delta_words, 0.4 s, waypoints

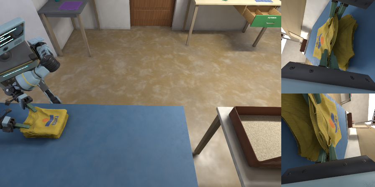R -705 923 510, 90 44 3, 44 -90 -1, 8. L -712 921 635, 75 38 -54, -44 90 2, 7. Base. Camera 1000, 0 76 65, 100 0 0

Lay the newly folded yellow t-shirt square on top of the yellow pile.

R left 12 down 14 cw 2 close 2 L left 8 down 14 away 1 cw 1 close 2 B500500500
